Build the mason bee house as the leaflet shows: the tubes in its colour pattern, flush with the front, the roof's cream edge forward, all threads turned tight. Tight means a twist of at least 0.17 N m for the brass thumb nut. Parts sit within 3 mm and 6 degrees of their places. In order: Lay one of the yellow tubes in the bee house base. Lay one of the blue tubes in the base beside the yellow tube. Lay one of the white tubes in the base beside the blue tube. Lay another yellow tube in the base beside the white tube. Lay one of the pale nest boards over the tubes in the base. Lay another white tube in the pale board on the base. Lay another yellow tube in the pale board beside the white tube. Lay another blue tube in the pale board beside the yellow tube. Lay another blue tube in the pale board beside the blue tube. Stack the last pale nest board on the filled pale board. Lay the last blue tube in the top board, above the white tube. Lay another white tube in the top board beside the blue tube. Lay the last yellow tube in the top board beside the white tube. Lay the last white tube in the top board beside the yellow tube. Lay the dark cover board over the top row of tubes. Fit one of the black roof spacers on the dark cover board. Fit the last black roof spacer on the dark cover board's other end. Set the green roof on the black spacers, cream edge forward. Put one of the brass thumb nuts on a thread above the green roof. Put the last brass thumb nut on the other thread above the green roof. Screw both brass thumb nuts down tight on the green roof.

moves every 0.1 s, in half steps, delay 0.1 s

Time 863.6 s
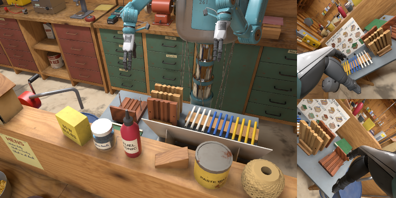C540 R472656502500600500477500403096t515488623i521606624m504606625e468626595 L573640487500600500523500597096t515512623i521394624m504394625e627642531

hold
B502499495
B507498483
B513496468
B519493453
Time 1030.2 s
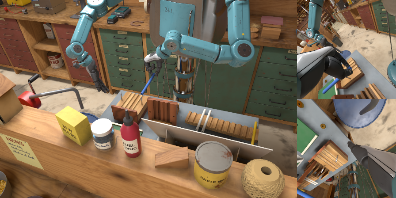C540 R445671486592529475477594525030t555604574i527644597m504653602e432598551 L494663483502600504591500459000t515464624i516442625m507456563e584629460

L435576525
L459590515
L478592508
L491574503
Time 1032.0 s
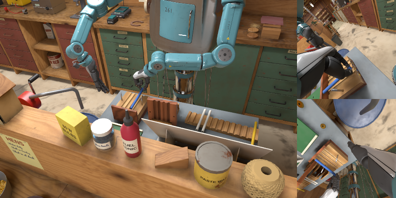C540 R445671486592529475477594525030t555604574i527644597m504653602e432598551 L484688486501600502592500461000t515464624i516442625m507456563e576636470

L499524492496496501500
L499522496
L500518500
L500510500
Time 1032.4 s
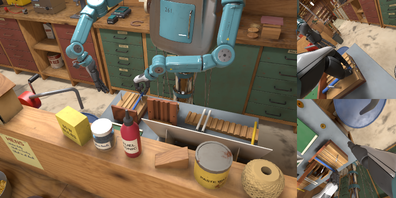C540 R445671486592529475477594525030t555604574i527644597m504653602e432598551 L484693485500600500593500463000t515464624i516442625m507456563e576637471

hold
hold
hold
Lt500495499i501505498
Lt501500500i500501500
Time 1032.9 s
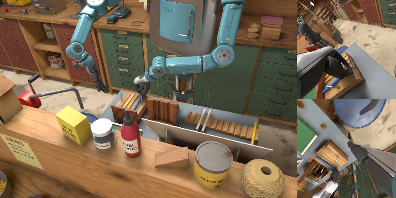C540 R445671486592529475477594525030t555604574i527644597m504653602e432598551 L484694485500600500593500463000t515464624i516442625m507456563e576638471

Lt500501500i500499500
Lt500501500i500498500
Lt500501500i500498500
hold
hold
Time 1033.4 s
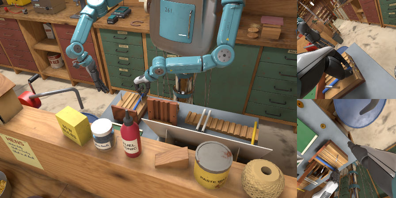C540 R445671486592529475477594525030t555604574i527644597m504653602e432598551 L484694485500600500593500463003t515466624i516440625m507456563e576638471

Lt500501500m500500502
Lt500502500i500499500m500501504
Lm500501509
Lt500502500
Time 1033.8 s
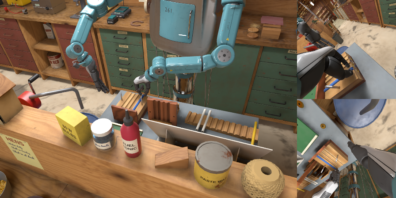C540 R445671486592529475477594525030t555604574i527644597m504653602e432598551 L484694485500600499593500463004t515467624i516439625m507457565e576638471

hold
Lm500500502
Lm500499503
L500490500t500497499i500503499m500499502
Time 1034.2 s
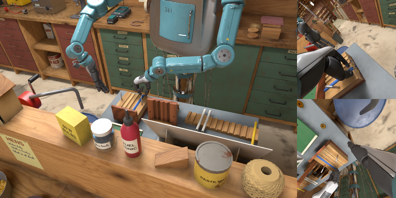C540 R445671486592529475477594525030t555604574i527644597m504653602e432598551 L484694485500600499593500463006t515468624i516438625m507457572e576638471

L500472500t500493498i500506498m500499499
L522466490t500499500i500501500m499500501
L557476475t500497499i500503499m500500499
L583492463t501495499i501505499m500500497
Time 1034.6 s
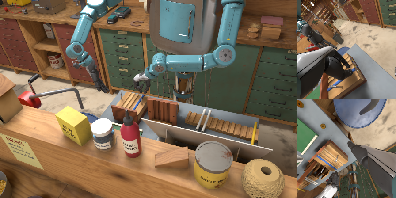C540 R445671486592529475477594525030t555604574i527644597m504653602e432598551 L487689483500600499593500463001t515465623i516442624m506456573e582636468

L596504458500502500500t500503501i500497501m500500501
L599510454
L599510454i499494502m500500502
L601510456502502498500m500500501
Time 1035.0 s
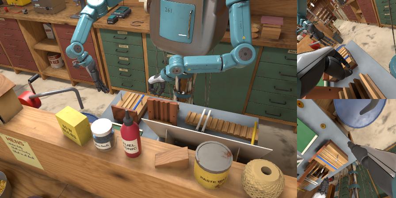C540 R445671486592529475477594525030t555604574i527644597m504653602e432598551 L507689474500600499592500462003t515466624i516440625m506456574e602633464

L601512454502504498500
L601512456
L600512458500502500500
L603516467
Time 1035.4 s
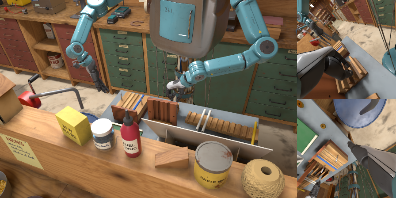C540 R445671486592529475477594525030t555604574i527644597m504653602e432598551 L529692464500600500592500460005t515468624i516439626m506456574e620624463

L605520477500504500500
L603524491
L599528503500504498500
L580524509500504498500
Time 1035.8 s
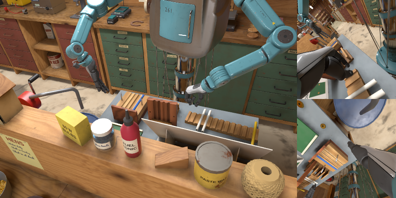C540 R445671486592529475477594525030t555604574i527644597m504653602e432598551 L551696461499600500591500458005t515468624i516439626m506456574e635615465

L555518511
R500500500 L531510509
L511504504
hold
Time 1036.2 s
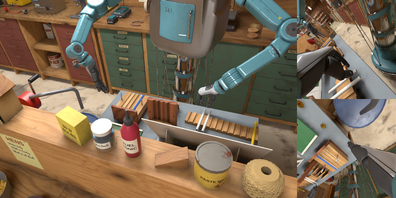C540 R445671486592529475477594525030t555604574i527644597m504653602e432598551 L562699463500600500590500457005t515468624i516439626m506456574e639612467

L498500500502502500500
L500500500
L500500500500500500500
hold
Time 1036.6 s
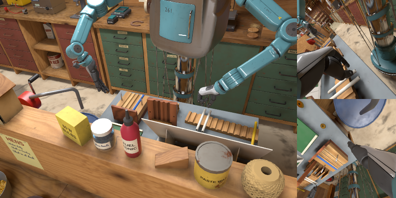C540 R445671486592529475477594525030t555604574i527644597m504653602e432598551 L562699463500600500590500456005t515468624i516439626m506456574e639612467

L500500500
hold
hold
L500512500
L500524500
